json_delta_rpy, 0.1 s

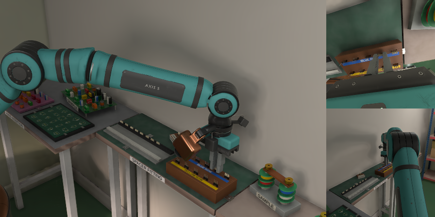R 1042 -32 61, -1 -1 -100, 74 -67 0, 14. Base. Camera 959 -1019 764, -7 88 -46, 100 8 1

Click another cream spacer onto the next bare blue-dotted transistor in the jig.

{"arm": {"grip": 0.26}}
